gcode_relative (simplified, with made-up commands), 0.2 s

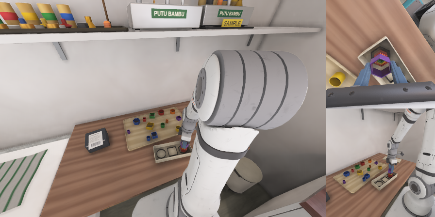R 323 -133 77, 0 0 -100, -80 60 0, 43. Base. Camera 4 121 645, 74 -27 -62, -34 -94 0

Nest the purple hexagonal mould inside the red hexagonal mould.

G91 G1 X-0.2 Y0.7 Z-15.2 A0.0 B0.0 C0.0 S40.5
